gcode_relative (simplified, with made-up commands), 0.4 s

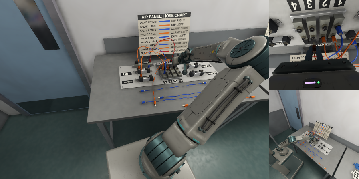R 591 -366 104, 64 -11 -76, 16 99 -1, 12. Base. Camera -3 127 657, 61 -19 -77, -30 -96 0

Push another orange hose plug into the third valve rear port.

G91 G1 X0.1 Y-0.1 Z-11.0 A0.0 B0.0 C0.0 S0.0
